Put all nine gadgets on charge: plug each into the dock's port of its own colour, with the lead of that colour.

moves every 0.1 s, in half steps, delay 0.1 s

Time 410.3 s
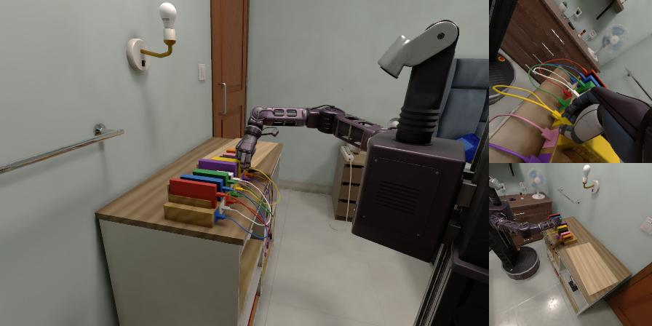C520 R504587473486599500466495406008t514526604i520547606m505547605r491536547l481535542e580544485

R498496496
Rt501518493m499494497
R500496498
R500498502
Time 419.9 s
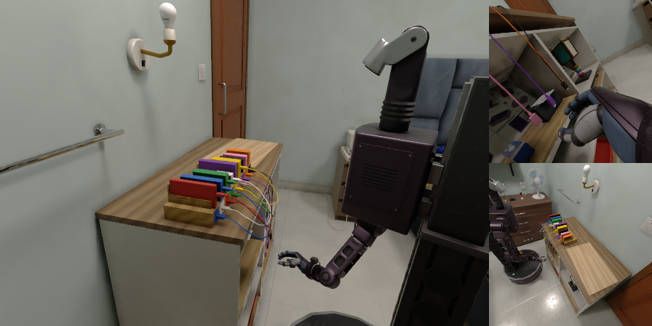C520 R543686466403519513514502599021t513522604i520557605m506556605r491533556l482532550e619627450

hold
hold
hold
R481484496502510504500t500497500i500503500m500503500
R463468492505520507500e477508462
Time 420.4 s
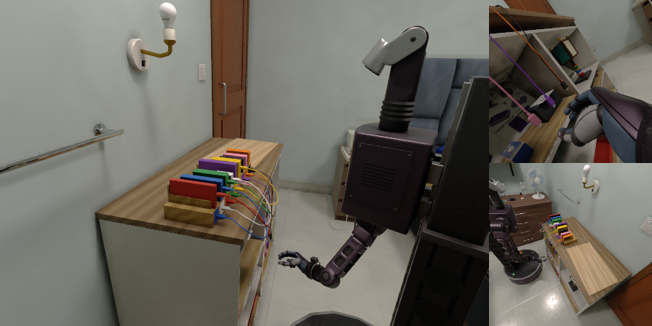C520 R543686467403519513514503599021t513522604i520557605m506556605r491533556l482532550e619627450

R455462491507526509500e468510454
R455464491507524507500e462508454
R460480499503514506500e466504466
R468496506
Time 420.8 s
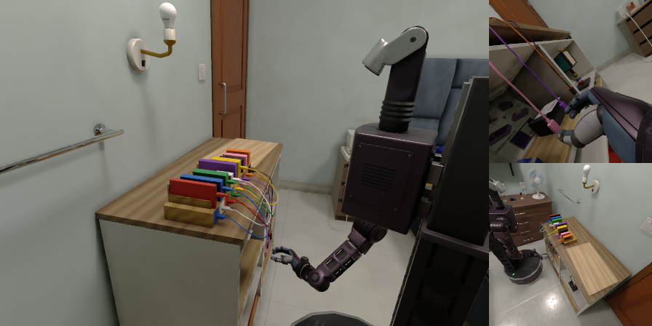C520 R534678466405513530530500595027t512519604i520560605m506559605r491533556l482532550e613628442

R479502507
R484502504
hold
R496502500
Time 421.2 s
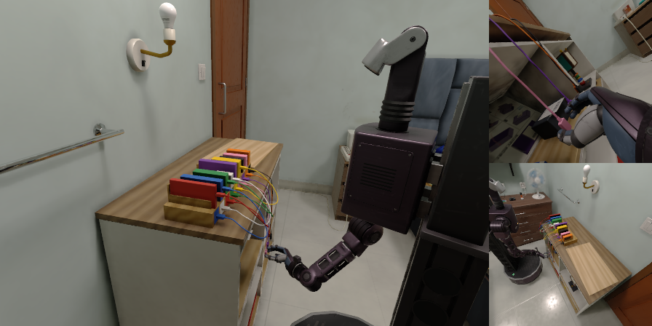C520 R529678467406511532532500595027t512519604i520560605m506559605r491533556l482532550e607629440

hold
R498500500
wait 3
Rt500505500i500497500m500495500
R496498498
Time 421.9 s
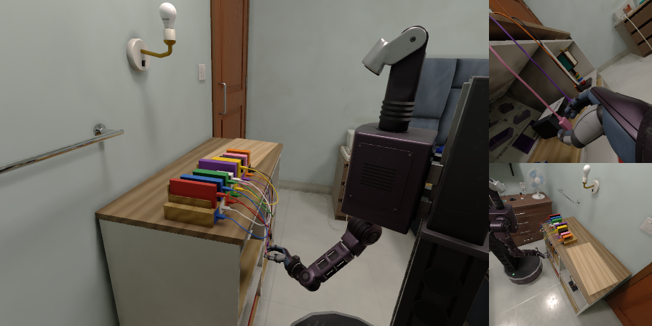C520 R529678467406511532532500595027t512519604i520560605m506559605r491533556l482532550e607629440

Ri500497500m500495500
Rt500504500i500497500m500494500
Rt500503500i500497500m500495500
Rt500503500i500496500m500494499
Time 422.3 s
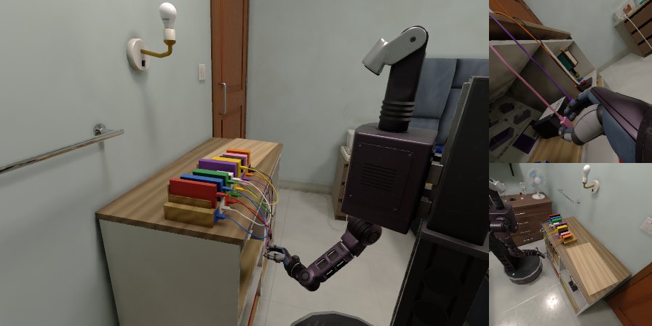C520 R528678467406511532532500595018t513524604i520556605m506553605r491533556l482532550e607629440

Rt500504500m500494499
Rt500499500i500496500m500499500
Ri500496500
hold
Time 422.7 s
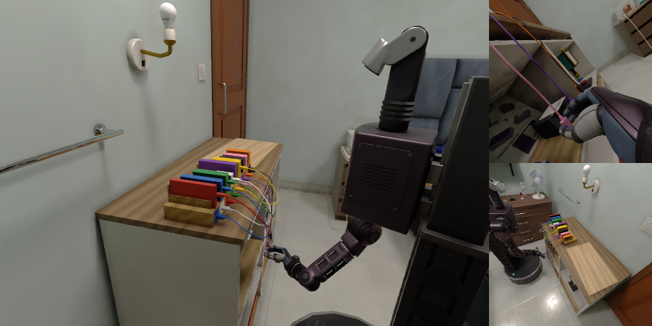C520 R528678467406511532532500595012t513526605i520552605m506549606r491533556l482532550e607629440

Ri500496501
Ri500496500
Ri500495500
Rt500502499i500498499m499499499
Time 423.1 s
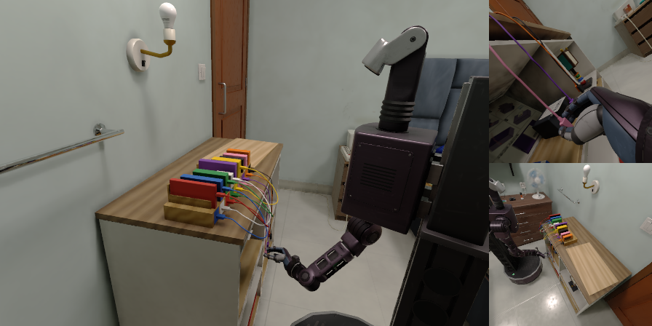C520 R528678467406511532532500595012t512524604i520548606m506549606r491533556l482532550e607629440

Rt501508498i499497498m499496498r500500499
Rt502514497i499495498m499494498r500500497l501501498
Rt502515496i499494498m500494498
Ri499493498
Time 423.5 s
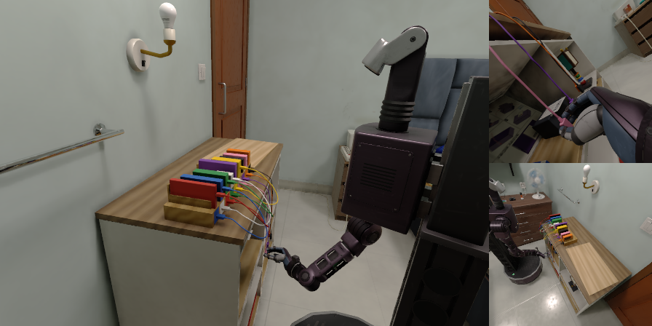C520 R528678467406511532532500595009t512526604i520547605m505548605r491533555l482532549e607629440

Ri498492497m500493497r500500498l501500498
Rr500500498l500500498
Rr500500498
R500500500t501514495r500500498l500500498
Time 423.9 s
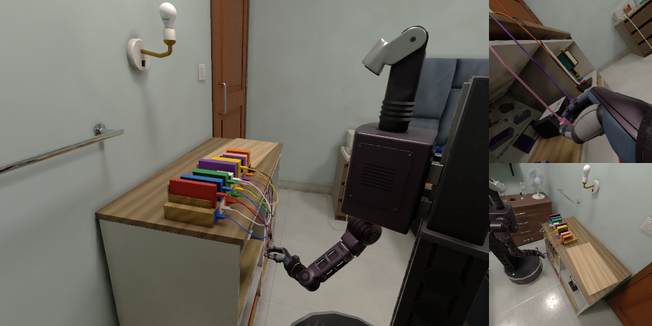C520 R528678467406511532532500595008t513526604i520547605m506548605r491533552l483533547e607629440

R506496497t502517494i498491497m499492496r500500498
R516490496502498498500r500500498l500501498
R534478494507484495500r500501498
R547466490515468494500
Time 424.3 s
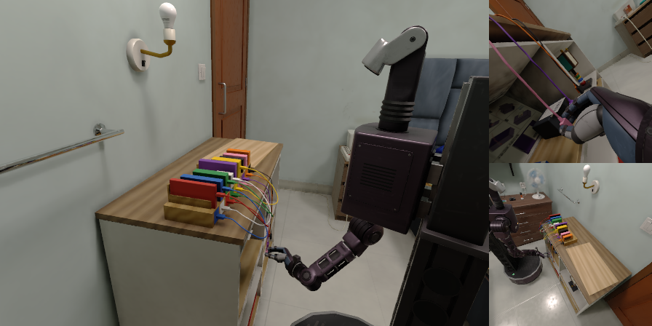C520 R530677467406512531532500595008t513527604i519547606m505547605r492533550l482533545e610629440

R549458490521452493500
R543456493525442493500
R535456494530436494500i499490496r500501499l500501499
R530456494530436496500
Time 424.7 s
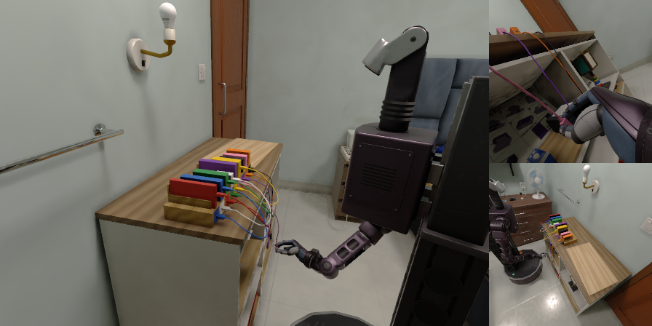C520 R540669464401515502500485599008t513527604i519547606m505547605r492534548l482534544e629624454

R526452497530436498500e529442605
R520448498532436500500
R516444496533436504500
R511440495533438506500r500501499
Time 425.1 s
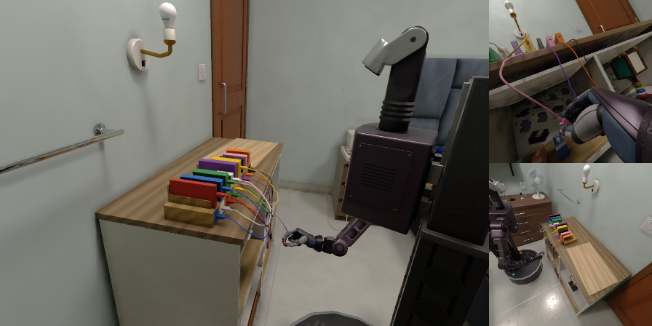C520 R546659462410521461456464582008t513526604i521546606m505547605r492535548l482535543e637612475

R509434495535438508500
R509430495537440510500
R509424495540442511500
R507420493540444513500
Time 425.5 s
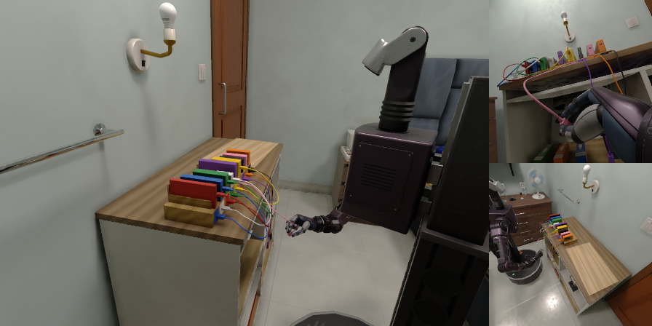C520 R550645460434532432429444543008t513526604i521546606m505547605r492536547l482535543e636597491

R505416495542446515500
R504414498542450517500
R500410500544456517500
R496408502544460517500
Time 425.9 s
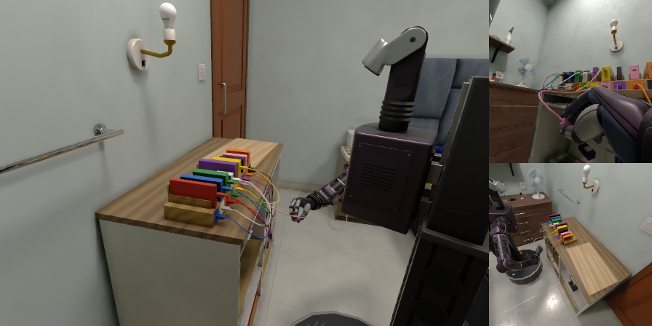C520 R552628458458549424428430494008t513526604i521546606m505547605r492536547l482535543e635581502

R493406505544466515500
R491408507542470513500
R491410507540476511500
R493412507539480509500
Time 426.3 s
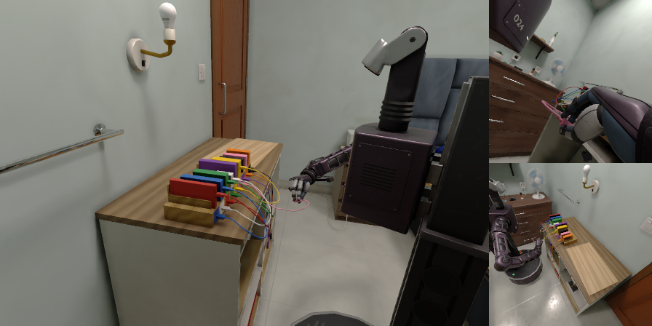C520 R552609460471569434443432454008t513526604i521546606m505547605r492536547l482535543e635567506

R491414509539482507500
R485418512537484506500
R478430515533486506500
R468442520533488504500e461462515
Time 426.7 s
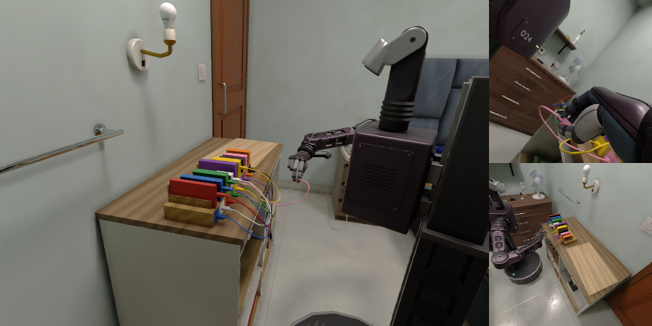C520 R550591463474585453455447429008t513526604i521546606m505547605r492536547l482535543e634558508

R457458525532490502500e447464514
R448470533531490502500
R438482538528490501500
R430492541528492501500
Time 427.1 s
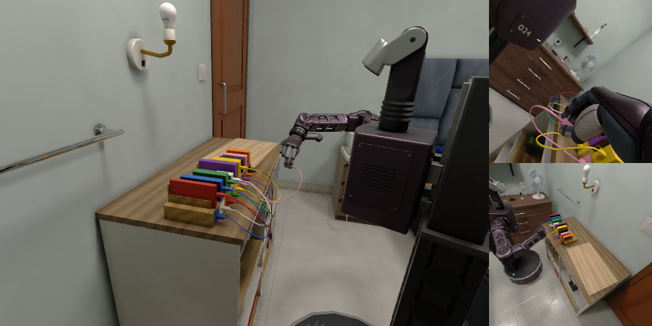C520 R541582470475593473462465414008t513526604i521546606m505547605r492536547l482535543e624551511

R430498539528494499500
R438498536524496499500
R453498528518496500500
R470498518512498501500
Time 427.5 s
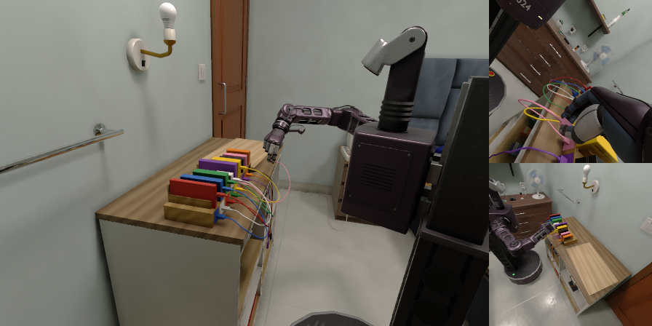C520 R527581479477597490467482407008t513526604i521546606m505547605r492536547l482535543e607547512

R487500508
R496500500504500500500
hold
hold
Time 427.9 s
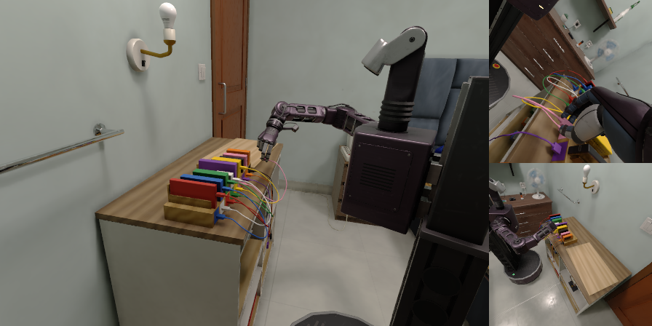C520 R523581482477597495468488406008t513526604i521546606m505547605r492536547l482535543e603546512

hold
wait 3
R502498496i497490496m500491495
hold
hold
